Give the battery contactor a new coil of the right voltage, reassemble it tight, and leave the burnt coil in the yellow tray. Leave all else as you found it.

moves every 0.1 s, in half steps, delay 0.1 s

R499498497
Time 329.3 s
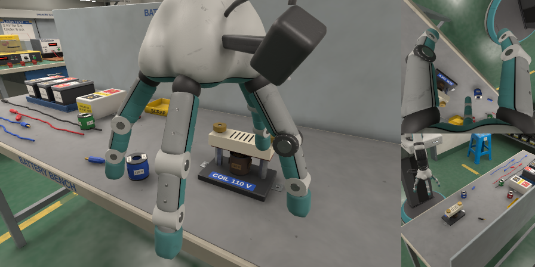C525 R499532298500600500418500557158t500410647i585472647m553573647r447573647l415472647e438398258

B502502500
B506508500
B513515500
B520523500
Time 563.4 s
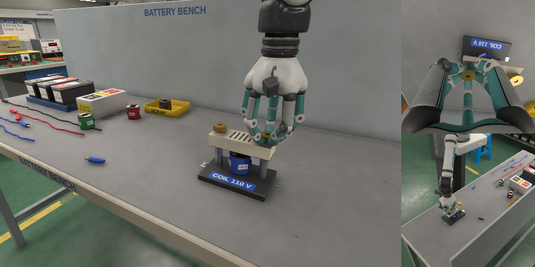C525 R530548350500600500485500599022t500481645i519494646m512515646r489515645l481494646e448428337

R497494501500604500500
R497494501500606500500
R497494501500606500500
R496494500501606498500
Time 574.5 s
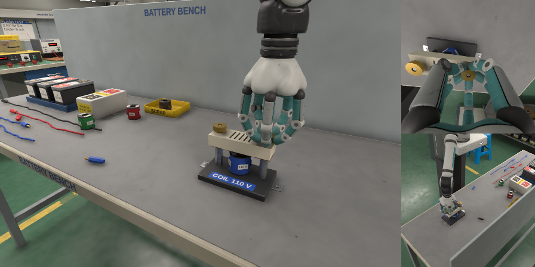C525 R530549350500600500524500403021t500482645i518491646m513514645r490516645l482496645e448427337

Rt500502499i496503499m497498499r502497499l504500499
R496496498500500500500t500499500i500499500m500501500r499500500l499500500
R497496501500502500500r499500500
R497496501t500500499i500501499m500501499r499500499l500499499
R497494501t500500499i500501499l500499499
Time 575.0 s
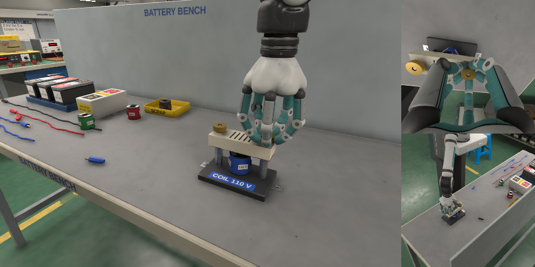C525 R530548350500600500524500403026t500479646i519489647m515515646r489518646l480497646e447427337

R496484498t500497499i503500499m501503499r498503499l497498499
R496464498t500491500i509500499m504508500r494507500l491495500
R492444498500496500500t500488501i515500500m506512501r492509501l488494501
R480426499500482500500t500487502i514499501m506512502r491510502l487494502
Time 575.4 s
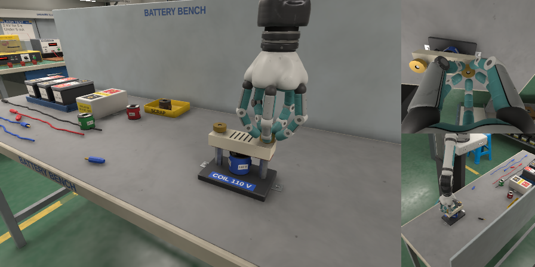C525 R530545350500600500523500403032t500476645i522489646m516518645r487520645l477495645e446425337

R464414495500468500500t500488501i512498501m506511501r492510501l488495501
R444414491500456500500t500488501i510497501m506510501r492510501l489496501
R427420489500446500500t500488500i511497500m507510500r492510500l489496500
R416430488499442502500t500489500i511496500m507510500r493509500l489496500
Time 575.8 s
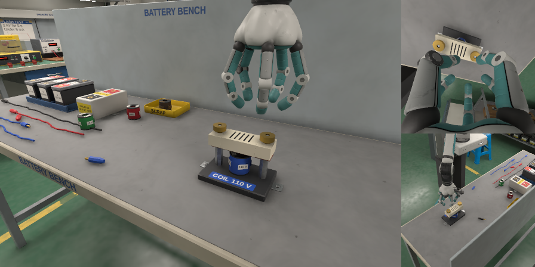C525 R523528349501600500544500410064t500460647i538488647m523532646r477532647l462488647e436412336

R412440488499442502500t500491500i509497500m506508500r494508500l491496500
R414450487499444502500i506498500
R423458487499450502500l497499500
R439470491499462502500
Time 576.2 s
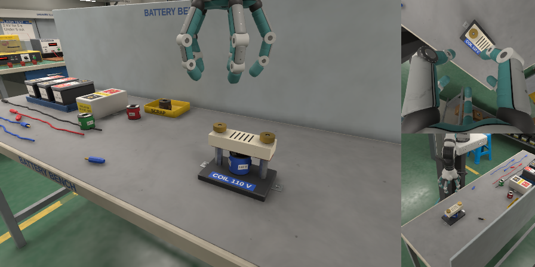C525 R505514346501600500578499438088t500448647i549484647m531542647r470542647l451484647e419397333

R459482492501476503500
R479492496502488501500
hold
hold
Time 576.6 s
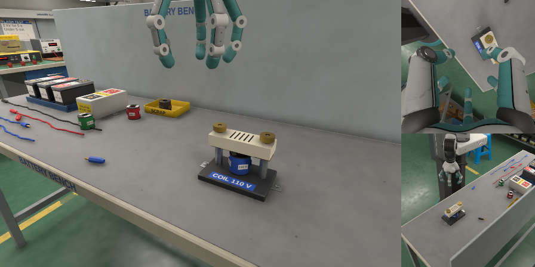C525 R495510345501600500589499455090t500447647i550484647m531543647r469543647l450484647e410392332

hold
hold
hold
hold
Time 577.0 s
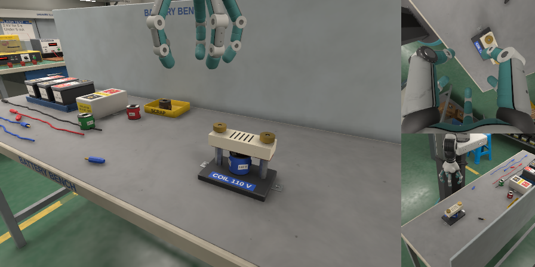C525 R495510345501600500589500455090t500447647i550484647m531543647r469543647l450484647e410392332

hold
hold
hold
hold
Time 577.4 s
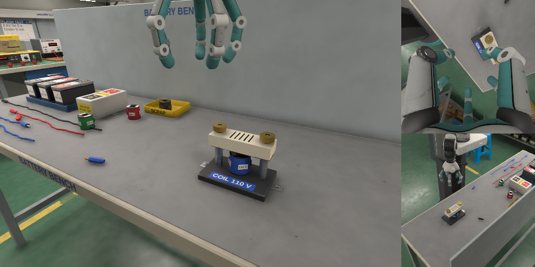C525 R495510345500600500589500455090t500447647i550484647m531543647r469543647l450484647e410392332

hold
hold
hold
hold
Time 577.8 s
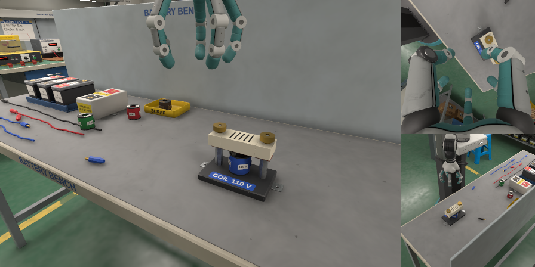C525 R495510345500600500589500455090t500447647i550484647m531543647r469543647l450484647e410392332

done
